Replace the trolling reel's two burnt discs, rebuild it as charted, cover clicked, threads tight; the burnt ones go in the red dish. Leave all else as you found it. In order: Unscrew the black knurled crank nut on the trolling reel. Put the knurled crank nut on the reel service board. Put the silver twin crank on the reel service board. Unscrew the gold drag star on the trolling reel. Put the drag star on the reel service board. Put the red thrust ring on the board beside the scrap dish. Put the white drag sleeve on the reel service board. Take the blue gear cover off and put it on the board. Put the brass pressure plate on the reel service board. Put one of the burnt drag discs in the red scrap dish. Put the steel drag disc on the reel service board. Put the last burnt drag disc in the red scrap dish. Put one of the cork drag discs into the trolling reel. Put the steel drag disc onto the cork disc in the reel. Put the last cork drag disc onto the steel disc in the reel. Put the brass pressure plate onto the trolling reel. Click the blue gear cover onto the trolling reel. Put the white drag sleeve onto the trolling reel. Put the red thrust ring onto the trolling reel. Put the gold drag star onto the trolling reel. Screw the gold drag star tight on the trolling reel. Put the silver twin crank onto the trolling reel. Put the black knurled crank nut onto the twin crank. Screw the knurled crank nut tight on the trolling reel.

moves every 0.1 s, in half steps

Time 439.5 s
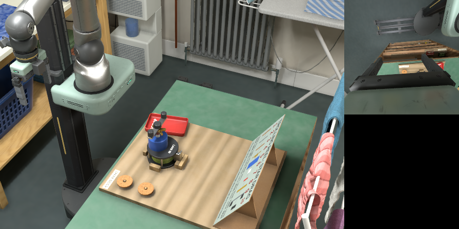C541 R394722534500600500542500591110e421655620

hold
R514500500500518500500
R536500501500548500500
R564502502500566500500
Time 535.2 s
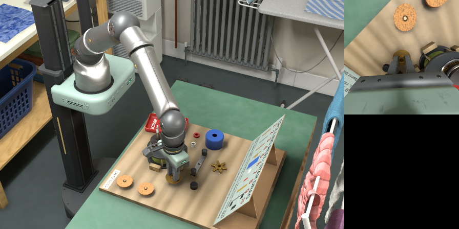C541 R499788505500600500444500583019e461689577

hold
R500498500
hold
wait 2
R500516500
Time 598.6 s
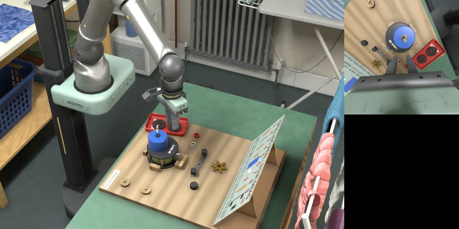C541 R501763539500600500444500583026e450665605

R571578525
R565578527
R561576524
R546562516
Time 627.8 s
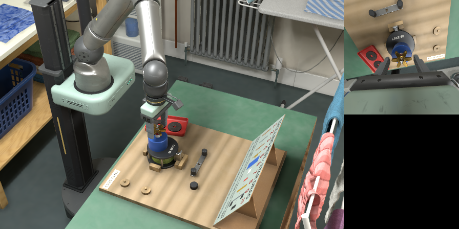C541 R486763534500600500445500417066e471672617

hold
R500500500500492500500e504502501
R500500500500452500500
R500500500500412500500
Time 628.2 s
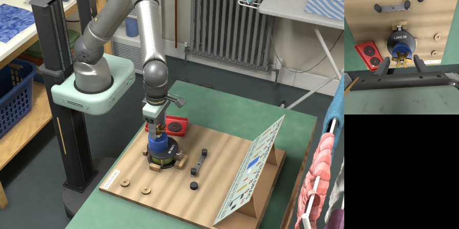C541 R486764534500600500468500405066e470672617

R498498500500394500500
R500498500500392500500
R500500500500392500500
R500500500500390500500
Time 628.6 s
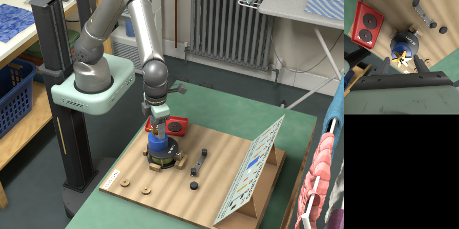C541 R486763534500600500548500412066e462668613

R500500500500392500500
R500500500500392500500
R500500500500390500500
R500500500500390500500
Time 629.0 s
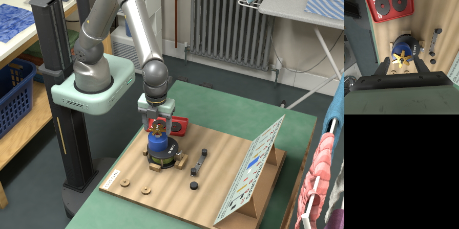C541 R486763534500600500597500477066e456666610

R500500500500392500500
R500500500502392500500
R500500500502392500500
R500500500500392500500
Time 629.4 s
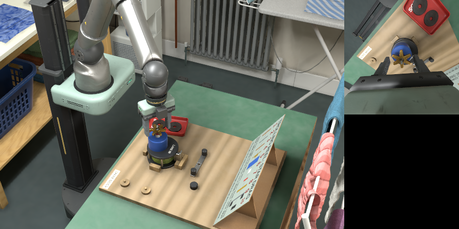C541 R486763534500600500582500557066e451665607

R500500500498390500500
R500500500500390500500
R500500500500392500500
R500500500500392500500
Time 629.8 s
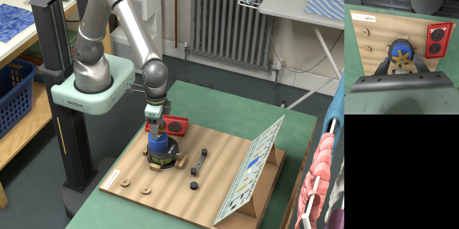C541 R486763534500600500513500599066e447664605

R500500500500392500500
R500500500500398500500e491500495
R500500500500436500500
hold
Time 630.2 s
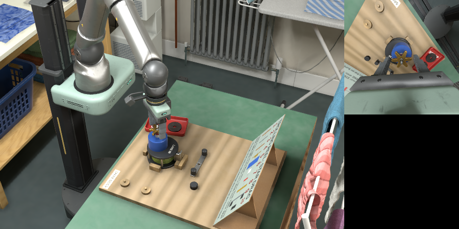C541 R486763534500600500455500589066e445664604

hold
R500500500500500500460
R500500500500500500460
R500500500500502500460
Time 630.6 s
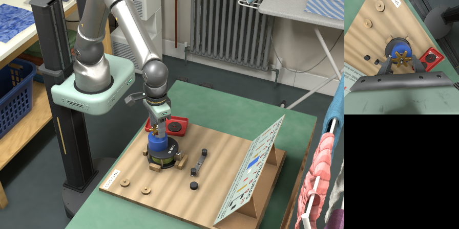C541 R486763534500600500455500589054e445664604

R500500500500502500490
R500500500500508500490
R500500500500546500490
R500500500500588500500
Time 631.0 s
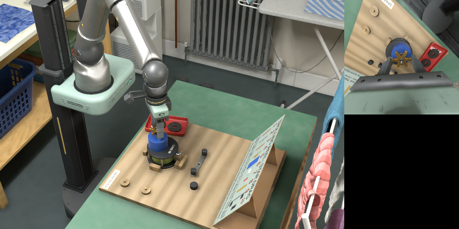C541 R486763534500600500479500598054e446664604

R500500500500606500500
R500500500500608500500
R500500500500608500500
R500500500500608500500
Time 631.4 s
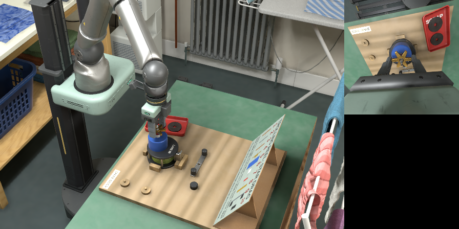C541 R486763534500600500558500582054e449664606

R500500500500610500500
R500500500500610500500
R500500500500610500500
R500500500500608500500
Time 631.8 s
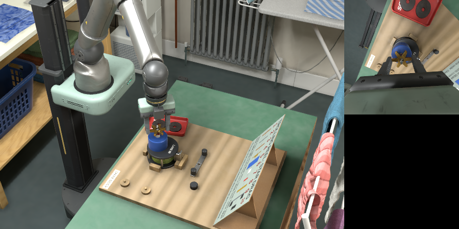C541 R486763534500600500599500511054e453665608

R500500500500608500500e526506514
R500500500500608500500
R500500500500610500500
R500500500500610500500
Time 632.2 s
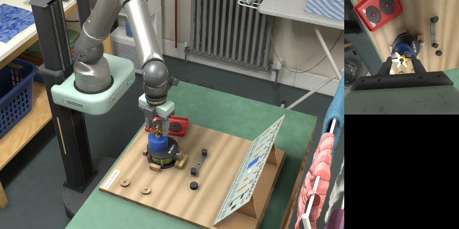C541 R486764534500600500575500434054e458666611

R500500500500608500500
R500500500500608500500
R500500500500608500500
R500500500500610500500
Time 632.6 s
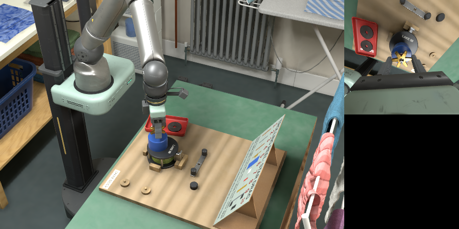C541 R486764534500600500501500400054e464669614

R500500500500610500500
R500500500500602500500e538522515
R500500500500562500500
R500500500500522500500
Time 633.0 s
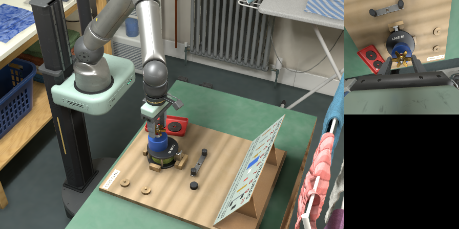C541 R486764534500600500445500416054e471672617

hold
hold
R500500500500498500512
hold
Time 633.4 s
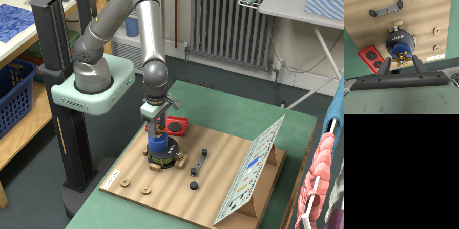C541 R486764534500600500445500416066e471672617

hold
hold
R500500500500492500500
R500500500500454500500
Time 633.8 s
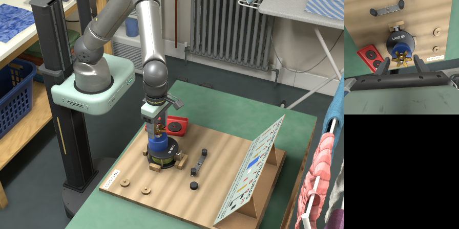C541 R486764534500600500452500413066e471672617

R500500500500414500500
R498498500500394500500
R500498500500390500500
R500500500500390500500
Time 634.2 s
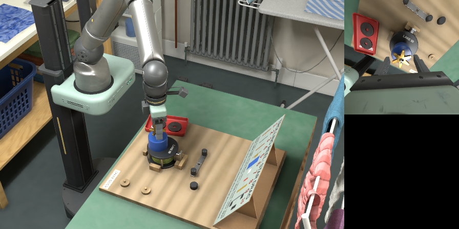C541 R486763534500600500529500404066e464669614

R500500500500392500500
R500500500500392500500
R500500500500392500500
R500500500500392500500
